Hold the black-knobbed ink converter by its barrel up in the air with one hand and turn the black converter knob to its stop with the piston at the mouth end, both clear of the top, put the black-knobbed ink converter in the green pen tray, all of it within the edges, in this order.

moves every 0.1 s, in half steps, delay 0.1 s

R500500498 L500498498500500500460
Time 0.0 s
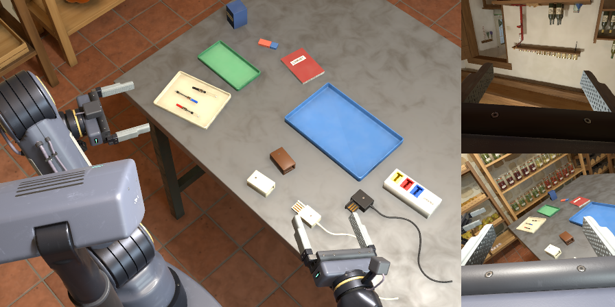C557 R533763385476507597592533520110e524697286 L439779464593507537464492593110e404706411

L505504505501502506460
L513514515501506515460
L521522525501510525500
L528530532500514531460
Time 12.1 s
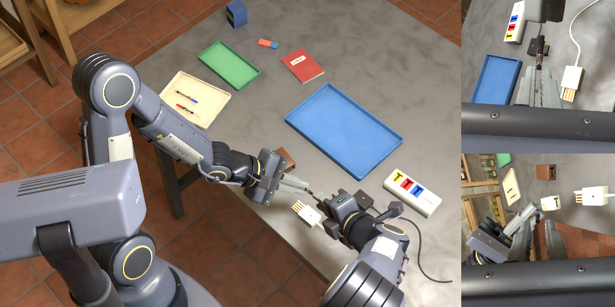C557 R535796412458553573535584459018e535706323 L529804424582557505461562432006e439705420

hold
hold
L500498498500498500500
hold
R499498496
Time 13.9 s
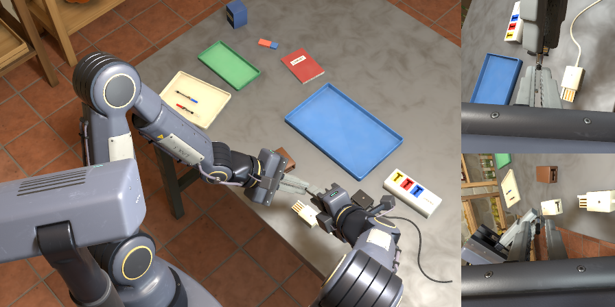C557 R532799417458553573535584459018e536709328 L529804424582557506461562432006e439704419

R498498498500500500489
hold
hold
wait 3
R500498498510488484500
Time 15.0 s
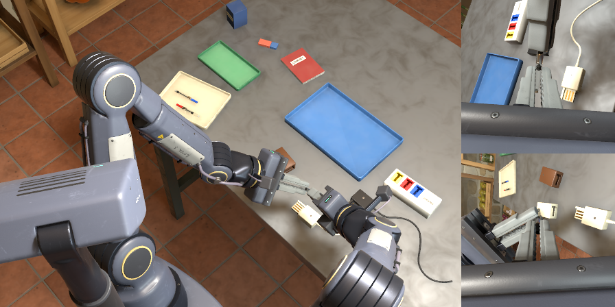C557 R532799417457554573569571488005e537709327 L529804424582557506461562432006e439704419

R498498498550438419500
R500498498548440420500
R500498498548440418500
R498498498548440416500e509504494
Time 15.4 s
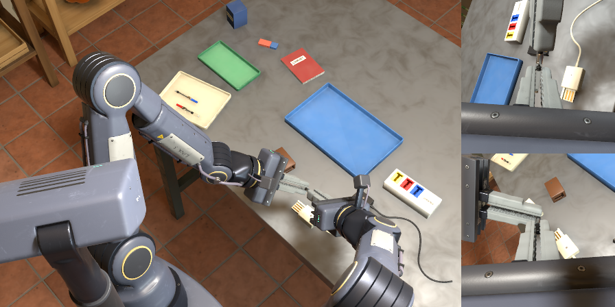C557 R532799417457554573590525535005e540710325 L529804424582557506461562432006e439704419

R498500498548442420500
R498498498548440418500
R500498498548440418500
R500498498548440420500
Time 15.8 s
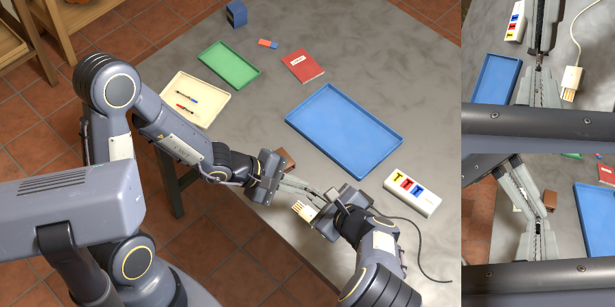C557 R532799417458554573563459566005e542710323 L529804424582557506461562432006e439704419

R498498498548440420500
R498498498548440420500
R498498498548440420500
R498500498548440418500
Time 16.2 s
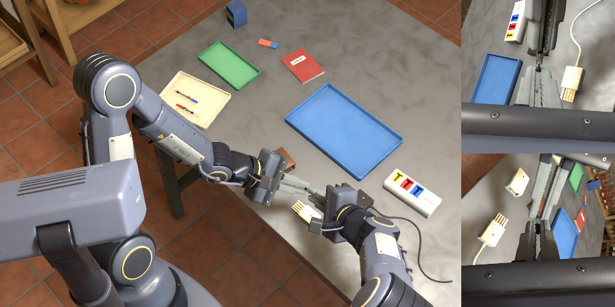C557 R532799417458554573497419558005e546712320 L529804424582557506461562432006e439704419

R500500498548440418500e517510489
R500498498548440418500
R498498498546442420500
R498498498548440418500
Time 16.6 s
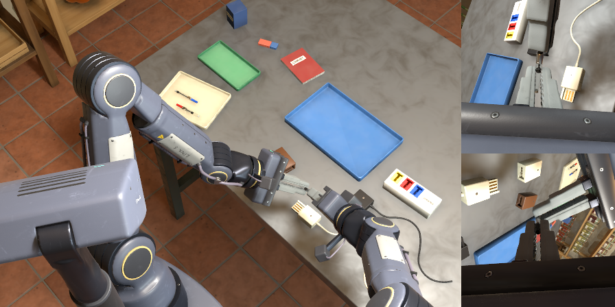C557 R532799417458554573433427515005e550714317 L529804424582557506461562432006e439704419

R498500498548440418500
R500498498548440418500
R500498498548440418500
R498498498548442420500
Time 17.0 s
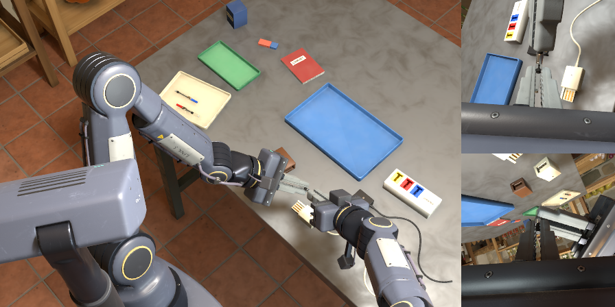C557 R532799417458554573409480463005e556718313 L529804424582557506461562432006e439705419

R498500498548440418500
R498498498538452435500
R500498500519476467500
R500498500506494491500
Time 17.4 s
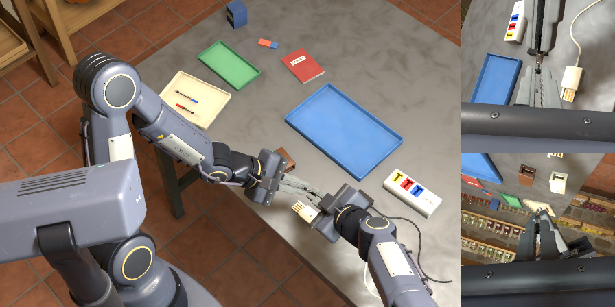C557 R532799417458554573436540434005e561723310 L529804424582557506461562432006e439704419

hold
hold
R498498498500500500509
hold
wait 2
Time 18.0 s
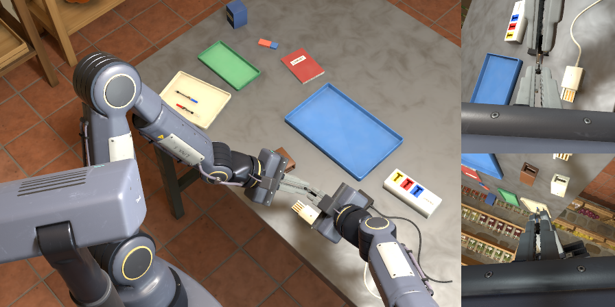C557 R532799417458554573440544433005e562724310 L530804424582557506461562432006e439704419

hold
hold
R498500498490514518500e492492509
R498500498471536549500
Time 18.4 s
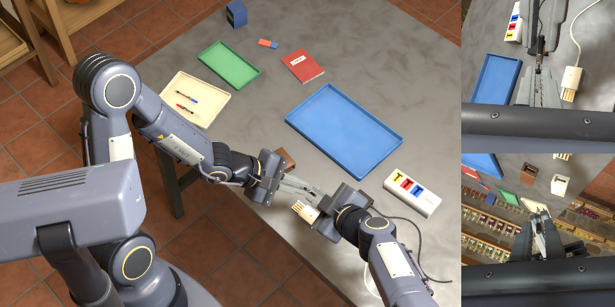C557 R532799417458553573440544433014e562724310 L529804424582557506461562432006e439704419

R498498500458552571500
R498498500454560580500
R498498498454560582500
R500500498452560582500
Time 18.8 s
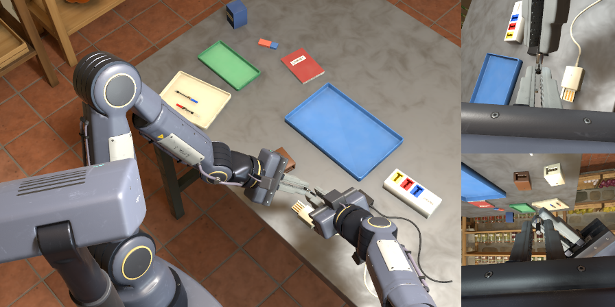C557 R532799418458553573412497452014e557719313 L529804424582557506461562432006e439704419

R500498498452560582500
R498498500452560582500
R498498498452560582500
R498500498452560582500
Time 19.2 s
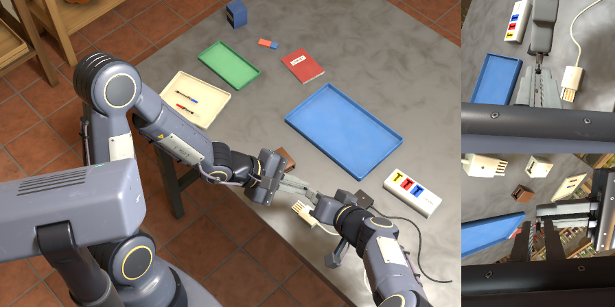C557 R533799417458554573422437502014e552715316 L529804424582557506461562432006e439704419

R498500498452560582500
R498500498454560580500
R498498500454560582500e475488519
R498498498452560582500
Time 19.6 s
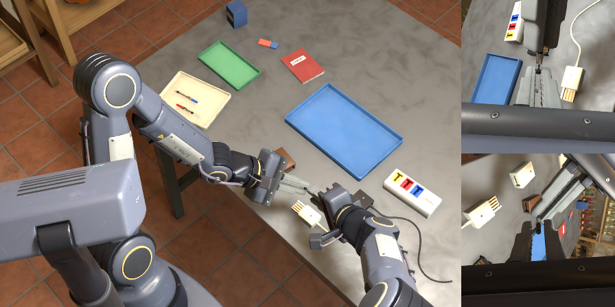C557 R532799417458554573478416550014e547713319 L529804424582557506461562432006e439704419

R498498500452560582500
R500498498452560582500
R498500498452560582500
R498500498454560582500
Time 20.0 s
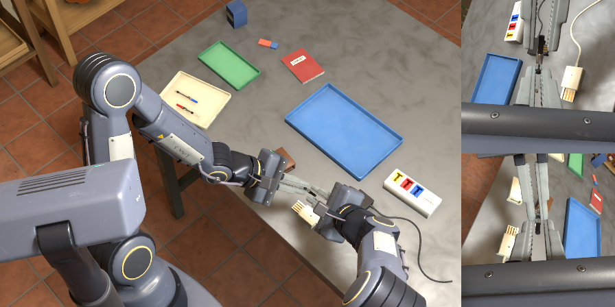C557 R532799417458554573548445569014e543710323 L529804424582557506461562432006e439704419

R498498498454560580500
R500498498452560580500
R498498500452560580500
R498500500454560580500
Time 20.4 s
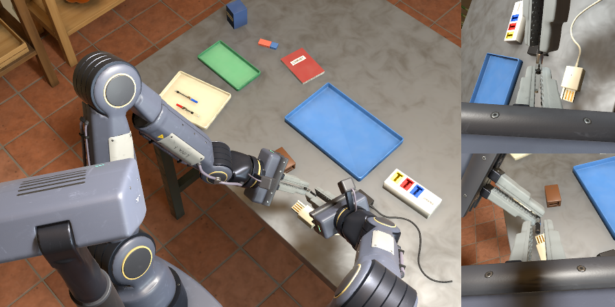C557 R532799417458554573589508546014e540709325 L529804424582557506461562432006e439704419

R498500498454560580500
R498498498452560582500
R498498498452560582500e483496513
R500498498454560582500
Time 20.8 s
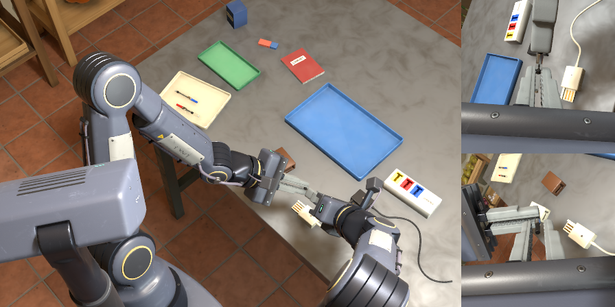C557 R532799417458554573576565496014e538709327 L529804424582557506461562432006e439704419

R500498498464548566500
R500498498481524533500
hold
hold
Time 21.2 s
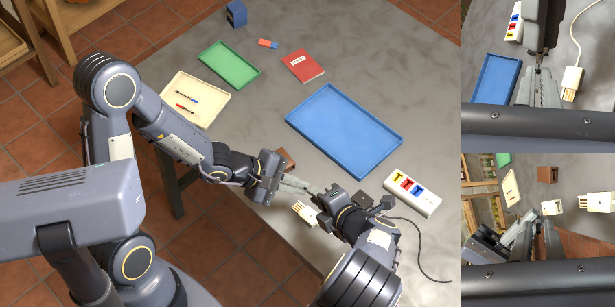C557 R532799417457553573534584459014e536708328 L529804424582557506461562432006e439704419

hold
R498498498500500498493
hold
hold
hold
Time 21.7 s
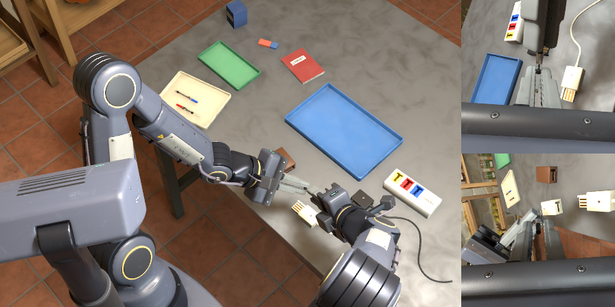C557 R532799417458554573535584458009e535708328 L529804424582557506461562432006e439704419

R498500498512486484497
R498500498528464453500
R500498498542446427500
R500498498546442420509
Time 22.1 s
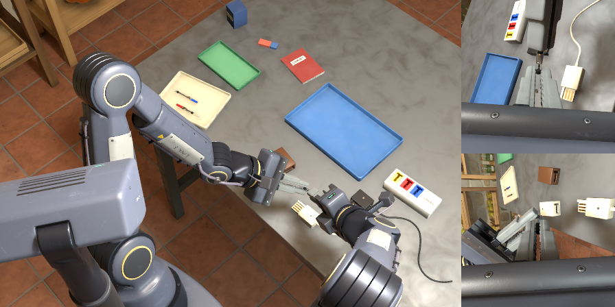C557 R532799417458553573551581470005e536708328 L529804424582558506461562432006e439704419

R498498498548440420500e509504496
R498500498548440418500
R498500498548440418500
R498500498548440418500
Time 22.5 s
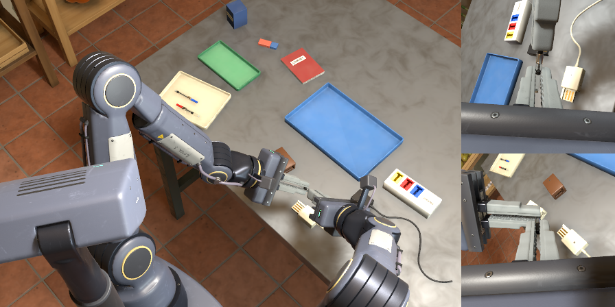C557 R532799417458554573589540523005e538709326 L529804424582557506461562432006e439704419

R500498498548440418500
R500498498546440420500
R498498498546440418500
R498500498548440418500
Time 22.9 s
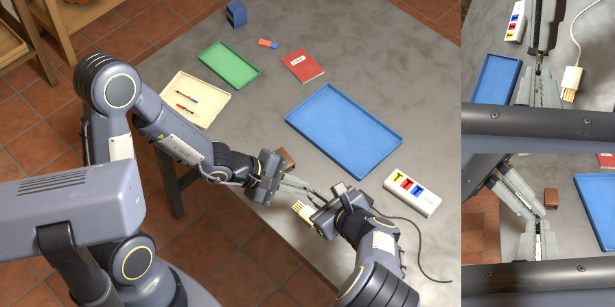C557 R532799417458554573575475562006e541710324 L529804424582557506461562432006e439704419

R498500498548440418500
R500500498548440418500e514508493
R500498498548440418500
R498498500548440418500
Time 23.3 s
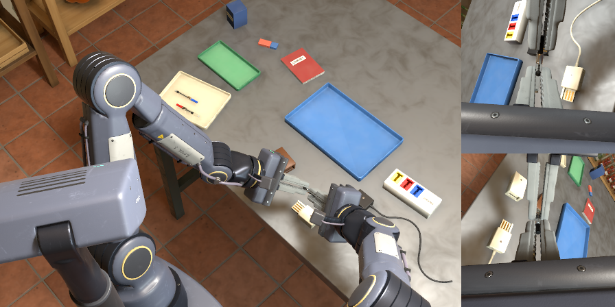C557 R532799417458554573515425564006e545711321 L529804424582557506461562432006e439704419

R498498500548440418500
R498500498548440418500
R500500498548440418500
R500500498546440418500
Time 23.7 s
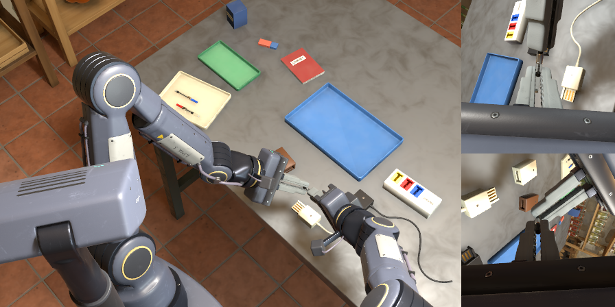C557 R532799417458553573447420528006e549714318 L529804424582557506461562432006e439705419

R500498498546440418500
R498498498548440418500
R498498500548440418500
R498498500548440418500e525520487
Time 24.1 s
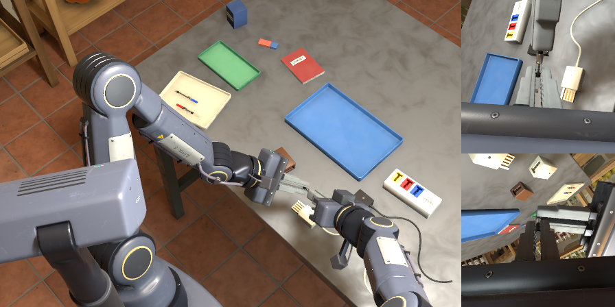C557 R532799417458554573409471469006e555718314 L529804424582557506461562432006e439705419

R498498500548440418500
R498500498548440418500
R498500498538454436500
R500498498519476469500
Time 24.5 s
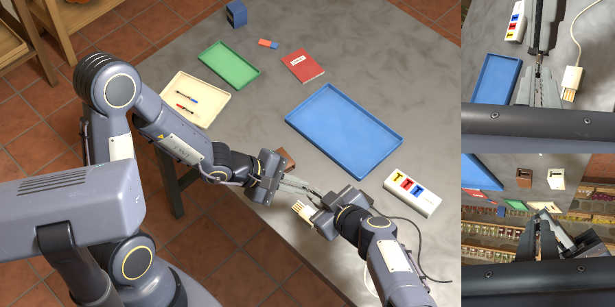C557 R532799417458554573428529437006e559721311 L529804424582557506461562432006e439704419

R498498500506492489500
hold
hold
hold
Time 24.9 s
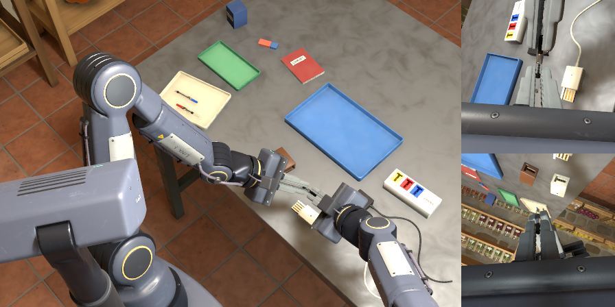C557 R532799417458554573440544433006e561723310 L529804424582557506461562432006e439704419

R500498498500500502510
R498498500500500500509
hold
hold
R498500498
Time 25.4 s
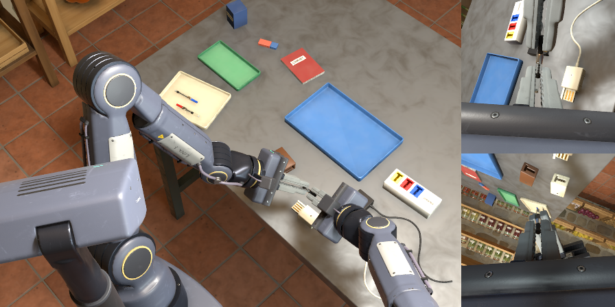C557 R532799417458554573440544433014e561723310 L529804424582557506461562432006e439704419

hold
R500500498490514518500
R500498498473536550500e481484512
R498498498458552571500
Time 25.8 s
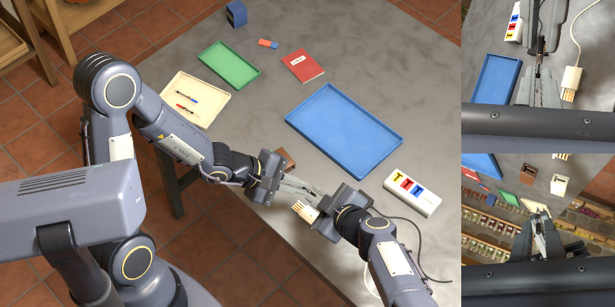C557 R532799417458554573436540434015e561723310 L529804424582557506461562432006e439704419

R498498500454558580500
R498498500452560582500
R500500498452560582500
R498498498452560580500
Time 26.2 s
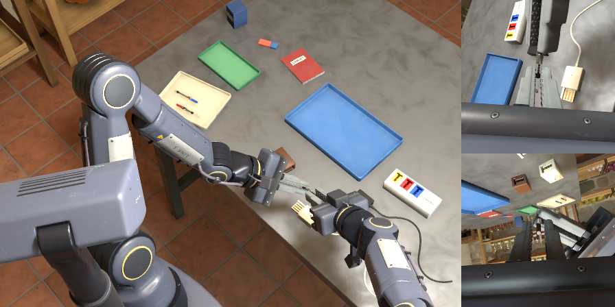C557 R532799417458553573409479463015e555718314 L529804424582557506461562432006e439705419

R498498498452560580500
R498498498454560580500
R500500498454560580500
R498500498452558580500
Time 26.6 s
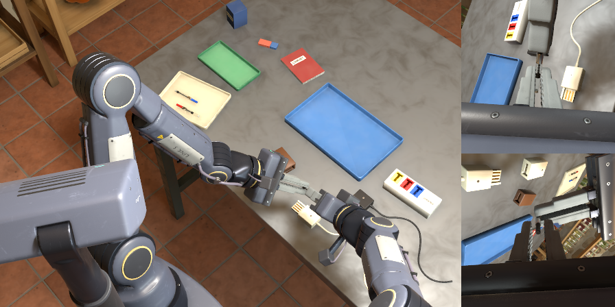C557 R532799417458554573433427516015e550714317 L529804424582557506461562432006e439705419

R498498500452558582500
R498498500452560582500
R500500498452560582500
R498498498454560582500
